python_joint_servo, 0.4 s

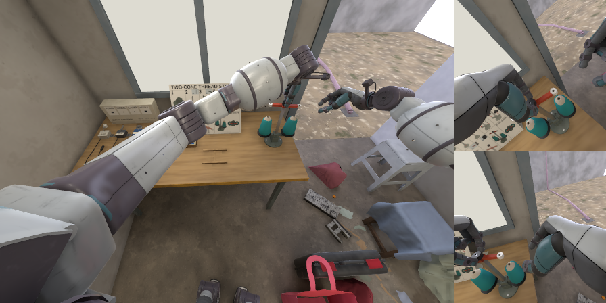R joints 66 53 -58 80 83 -38 40, 851 -300 281, 12 66 -74, 98 -17 0, 20, tips 21 30 153, 23 86 154, 8 54 93. L joints 76 5 -62 70 27 -84 55, 850 -129 288, 0 1 -100, -100 -5 -1, 9, tips 25 -37 153, 23 -78 154, 9 -55 79. Torso joints 558. Base. Camera 116 14 753, 61 13 -78, 20 -98 0
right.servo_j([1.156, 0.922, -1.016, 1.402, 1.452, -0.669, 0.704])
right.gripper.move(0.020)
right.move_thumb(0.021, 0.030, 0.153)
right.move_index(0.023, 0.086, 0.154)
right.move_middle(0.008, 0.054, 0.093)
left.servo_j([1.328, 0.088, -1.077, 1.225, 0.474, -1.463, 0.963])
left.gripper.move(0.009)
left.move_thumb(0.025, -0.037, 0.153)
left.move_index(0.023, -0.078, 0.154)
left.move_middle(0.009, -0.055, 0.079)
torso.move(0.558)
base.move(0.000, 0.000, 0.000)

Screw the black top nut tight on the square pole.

right.servo_j([1.156, 0.923, -1.016, 1.403, 1.450, -0.669, 0.706])
right.gripper.move(0.021)
right.move_thumb(0.022, 0.030, 0.153)
right.move_middle(0.008, 0.055, 0.092)
left.servo_j([1.327, 0.099, -1.074, 1.231, 0.495, -1.436, 0.914])
left.gripper.move(0.000)
left.move_thumb(0.019, -0.065, 0.143)
left.move_index(0.028, -0.049, 0.143)
